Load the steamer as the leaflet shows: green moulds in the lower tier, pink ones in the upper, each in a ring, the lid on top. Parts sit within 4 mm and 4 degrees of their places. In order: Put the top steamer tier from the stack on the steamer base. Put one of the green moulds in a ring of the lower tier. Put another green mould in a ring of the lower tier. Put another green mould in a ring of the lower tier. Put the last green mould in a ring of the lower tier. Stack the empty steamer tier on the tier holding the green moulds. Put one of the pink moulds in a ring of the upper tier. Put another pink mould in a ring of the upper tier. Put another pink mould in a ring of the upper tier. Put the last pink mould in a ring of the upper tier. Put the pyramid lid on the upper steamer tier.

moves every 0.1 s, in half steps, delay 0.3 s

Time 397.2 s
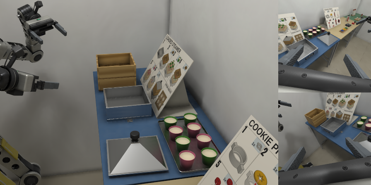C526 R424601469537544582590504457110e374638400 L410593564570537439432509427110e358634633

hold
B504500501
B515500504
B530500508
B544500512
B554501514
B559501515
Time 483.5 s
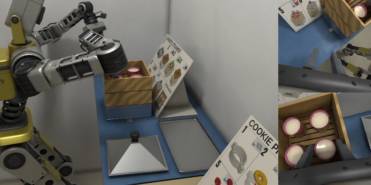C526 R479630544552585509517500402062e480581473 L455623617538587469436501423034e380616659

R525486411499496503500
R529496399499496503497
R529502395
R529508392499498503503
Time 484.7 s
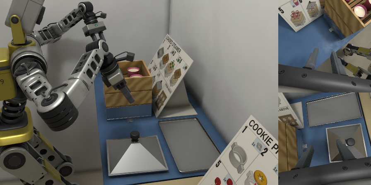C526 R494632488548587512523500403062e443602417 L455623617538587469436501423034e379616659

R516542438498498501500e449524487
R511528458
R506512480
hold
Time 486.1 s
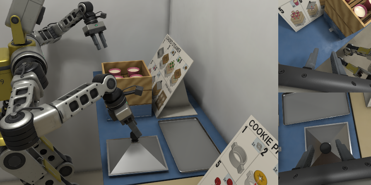C526 R499652469546588512525500403059e424608410 L455623617538587469436501423034e380616659

hold
hold
R500500500500500500460
R500500500500500500460
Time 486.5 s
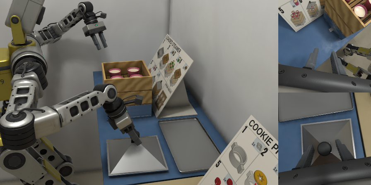C526 R499657469546588512526500403059e424608410 L455623617538587469436501423034e380616659

R500500500500500500460
R500500500500500500490
R500500500500500500490
R500500500500500500490
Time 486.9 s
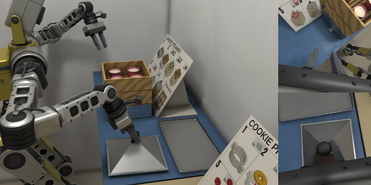C526 R499657469546588512526500403033e424608410 L455623617538587469436501423034e380616659

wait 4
R500482500
R500462500
R502442503
R499430510
R498422527
R495420548
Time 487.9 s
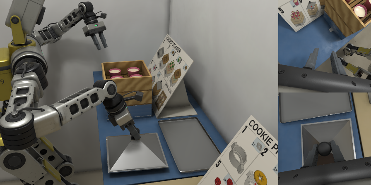C526 R499651469545588512526500403033e425608410 L455623617538587469436501423034e380616659

R493420564
R491418569
R491416572
R492416574
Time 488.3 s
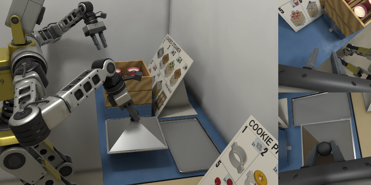C526 R498632480545588512526500403033e435605413 L455623617538587469436501423034e380616659

R490416575e575448552
R490418575502498499500e565440558
R489424580e560436566
R489434587e557436575
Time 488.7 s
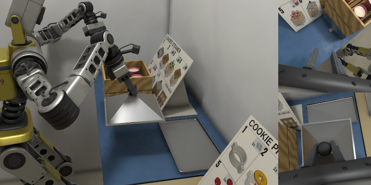C526 R496614496545588512526500403033e453596423 L455623617538587469436501423034e380616659

R488446597e552438583
R485460601499498498500e546444589
R486476606e540452593
R485486608e532456596
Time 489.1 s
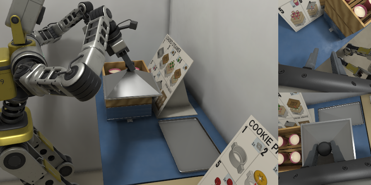C526 R494603512545588512526500403033e465582439 L455623617538587469436501423034e380616659

R485494608502498499500
R485496608
R485500601
R488500590500498500500
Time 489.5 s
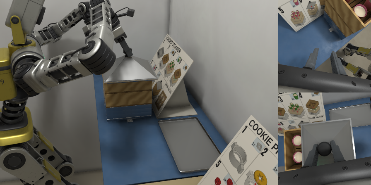C526 R491599535546588513527500404033e473573460 L455623617538587469436501423034e380616659

R490502567
R493508545
R495516522
R498522508
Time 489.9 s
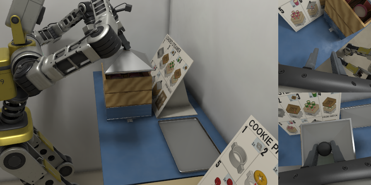C526 R489600554545588513528500404033e475569478 L455623617538587469436501423034e380616659

R500516500
hold
hold
hold
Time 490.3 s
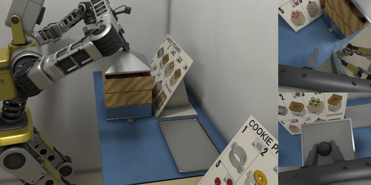C526 R488604557545588513528500404033e476571480 L455623617538587469436501423034e380616659

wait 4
R496508498500498500500
R493520497
R494524499498500501500
R498520501498500501500
R498510501
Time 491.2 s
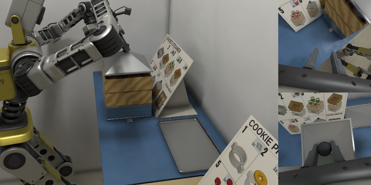C526 R488605557545588514529500404033e476572480 L455623617538587469436501423034e380616659

R500504500500500500527
hold
hold
hold
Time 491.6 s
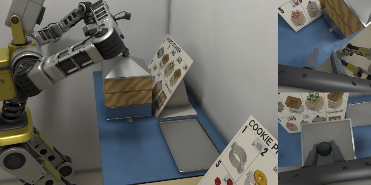C526 R487609557545588513529500404033e477573480 L455623617538587469436501423034e380616659

hold
hold
R500480500
R501458497
R503444482
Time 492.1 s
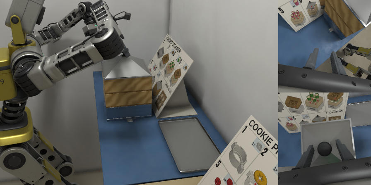C526 R487609557545588513529499404060e477573480 L455623617538587469436501423034e380616659

R505444464
R512450433
R516460409e483494416
R520472396e471494398
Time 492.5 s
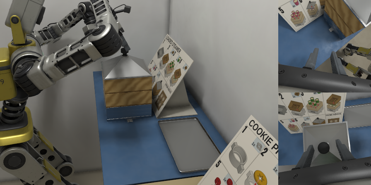C526 R488599553545588513529499404060e475569477 L455623617538587469436501423034e380616659

R517480392e470506399
R517490395e475522407
R517498402e477532418
R514500425
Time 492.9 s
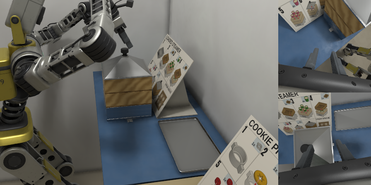C526 R492592532545588513529500404060e470569458 L455623617538587469436501423034e380616659

R509500450
R504500476
hold
hold
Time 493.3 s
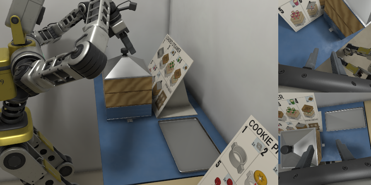C526 R494592516545588513529500404060e465575444 L455623617538587469436501423034e380616659

hold
R500500500
hold
hold
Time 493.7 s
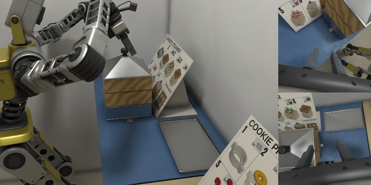C526 R494592515545588513529499404060e465575443 L455623617538587469436501423034e380616659

hold
hold
hold
hold
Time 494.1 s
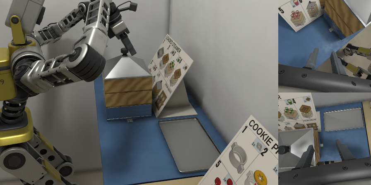C526 R494592515545588513529499404060e465575443 L455623617538587469436501423034e380616659

hold
hold
hold
hold
